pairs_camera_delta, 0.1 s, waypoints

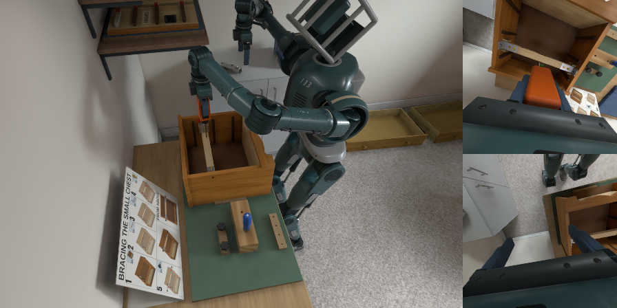R 53 -437 1242, 1 67 74, 18 73 -66, 110. L -103 -172 1058, -1 67 74, 29 71 -64, 42. Base. Camera 1850, 0 -67 -75

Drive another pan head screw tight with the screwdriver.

R: position x=+0 y=-1 z=+0 rotation rx=+0.0 ry=-0.4 rz=+0.4 | L: position x=+13 y=+59 z=-54 rotation rx=+0.0 ry=+0.8 rz=+0.8 grip=-12 | base forward=+1 left=-1 turn_left=+0.0
